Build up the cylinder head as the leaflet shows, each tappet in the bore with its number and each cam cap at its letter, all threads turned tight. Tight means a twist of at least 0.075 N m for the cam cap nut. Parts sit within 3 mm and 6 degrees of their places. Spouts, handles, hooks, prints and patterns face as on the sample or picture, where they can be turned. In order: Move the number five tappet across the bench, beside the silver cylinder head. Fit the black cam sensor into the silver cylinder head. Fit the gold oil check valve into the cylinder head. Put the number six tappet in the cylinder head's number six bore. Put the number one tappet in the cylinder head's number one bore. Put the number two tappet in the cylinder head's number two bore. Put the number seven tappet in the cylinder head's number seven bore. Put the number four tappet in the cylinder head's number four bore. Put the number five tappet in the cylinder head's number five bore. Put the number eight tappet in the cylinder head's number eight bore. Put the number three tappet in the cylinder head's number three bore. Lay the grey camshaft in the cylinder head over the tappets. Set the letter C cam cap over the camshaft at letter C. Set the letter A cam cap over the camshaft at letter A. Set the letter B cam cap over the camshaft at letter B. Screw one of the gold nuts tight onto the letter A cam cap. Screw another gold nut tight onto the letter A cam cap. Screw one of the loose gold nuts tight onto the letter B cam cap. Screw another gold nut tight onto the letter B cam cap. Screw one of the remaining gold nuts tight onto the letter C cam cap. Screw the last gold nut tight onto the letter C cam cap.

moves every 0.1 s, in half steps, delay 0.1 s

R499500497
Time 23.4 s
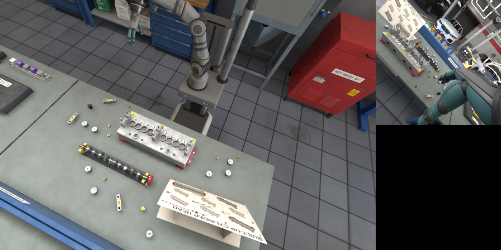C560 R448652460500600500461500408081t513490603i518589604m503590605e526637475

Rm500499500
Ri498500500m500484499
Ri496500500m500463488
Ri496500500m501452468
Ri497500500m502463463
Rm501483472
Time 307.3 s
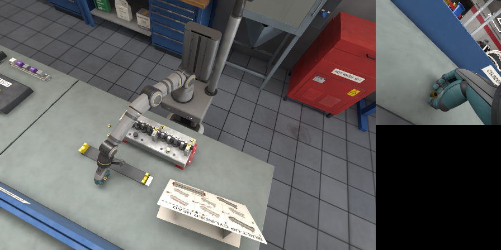C560 R413744302500600500442500418017t513525604i520555605m505554605e470677386

Rt500503500i500496500m500495500
Rt500503500i500496500m500495500
Rt500499500i500496500m500500499
Ri500496500m500501500
Ri500495500
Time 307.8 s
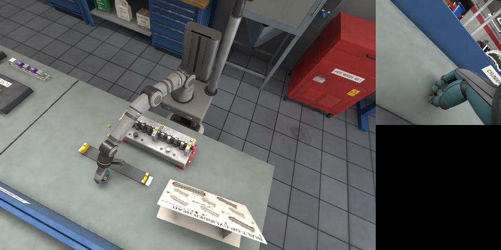C560 R413744301500600500442500418010t513527605i520549605m505550605e470677386

Ri500495500
Ri500495500
Rt500504499i500499499m500498499
R502496501t500505499i500499499m500497499
R505476504500502500500t500505500i500498500m500494500
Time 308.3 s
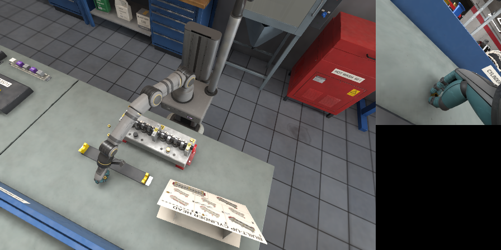C560 R414744302500600500442500418007t513527604i520543605m505550605e470677386

R513452511500506500500t500501500i500499500m500499500
R536430526500514500500t500502499i499498499m500498498
R560420547500522500500t500505499i499497499m500496498
R579416562500530500500t500507499
R587420573501536498500i501500500
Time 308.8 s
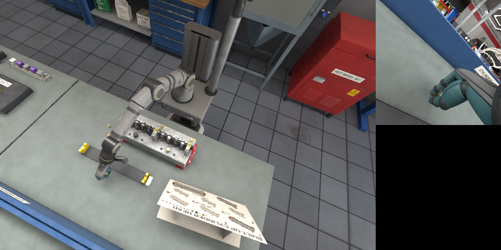C560 R420732306499600500435499424004t513527604i519540605m506549605e479656390

R591424575501538498500
R591428577501540498500
R592428576501540498500
R592428576503540499500
R592428576503540499500
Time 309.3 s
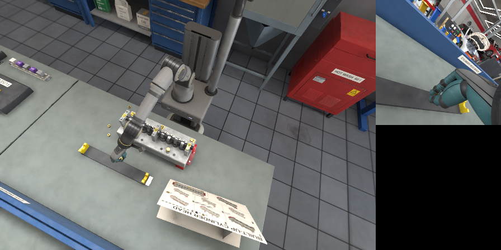C560 R440716323500600499417499445003t513529605i520539605m506549606e501635401

R592430576503540499500
R592432576502540501500
R594434576502538501500
R594444576502538501500
R591460573503538499500i500502501m499495498
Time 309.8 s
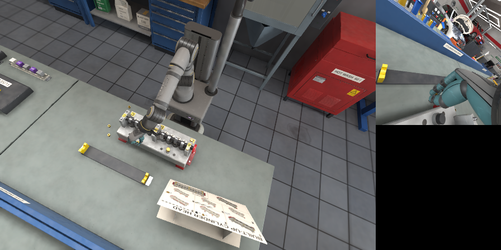C560 R460701339500600499404500471003t513529605i520539605m506549606e511627421

R577486561503534499500
R556506545502526501500
R532512526
hold
R504500502501502498500
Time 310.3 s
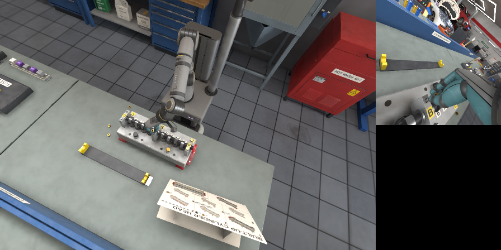C560 R474700350499600500400499490003t514529605i520541605m505549606e511626428

hold
hold
R498500499
R497504496
R499508493
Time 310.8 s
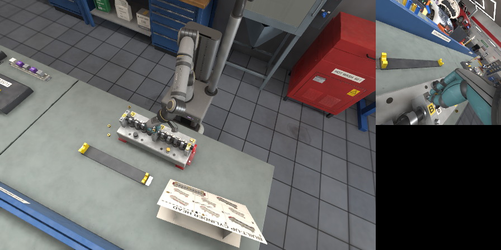C560 R474700350500600500400500491003t514529605i520541605m505549606e511626428

R500510491t498505498
R501512494
R499512497
R498512499
R497512501
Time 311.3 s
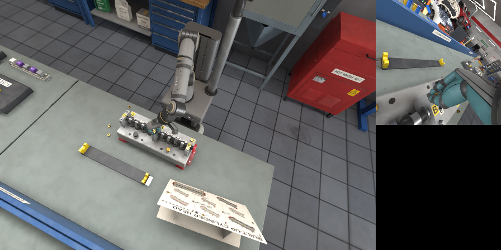C560 R475702349500600500400500491004t513529604i520541605m505549606e511626426

R498498499
R497496501
hold
Rt500504499i500498499
hold
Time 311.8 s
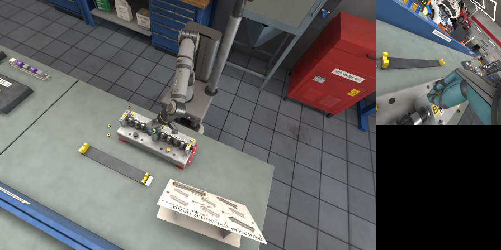C560 R474702349500600500400500491004t513529604i520541605m505549606e511626426

hold
R498496499
R498492499
R498488499
R498490499
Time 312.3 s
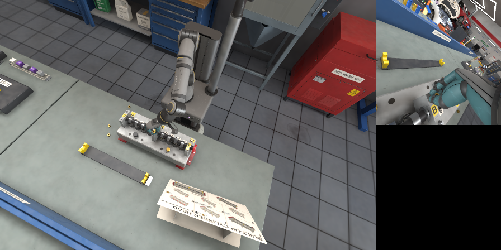C560 R474701349500600500400500491003t513529605i520539604m505549606e511626427

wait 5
R497500501
hold
hold
R497502501
R497504501
R495508502
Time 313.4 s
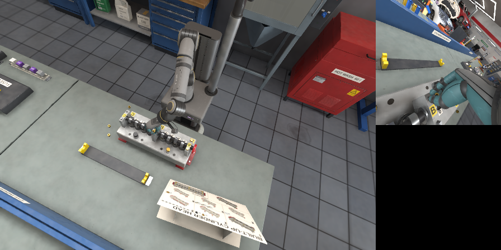C560 R474701349500600500400500491003t513529605i520539604m505549606e511626427

R496510500
R497512501
R498514499
R500512500
hold
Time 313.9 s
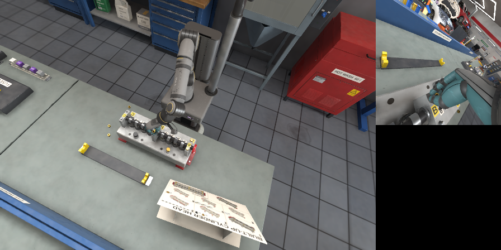C560 R474703349500600500400500491003t513529605i520539604m505549606e511626426

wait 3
Rt499502499m500497499
Rt500499500m500499500
Ri500501500m500501500
R497498505500498500500t500498500i500502500m500502500
R495500529500490500500t500498500i500503500m500502499
R488500548500482500500t500497500i500504500m500503500
R476500531500476500500t500494500i501513500m500504499
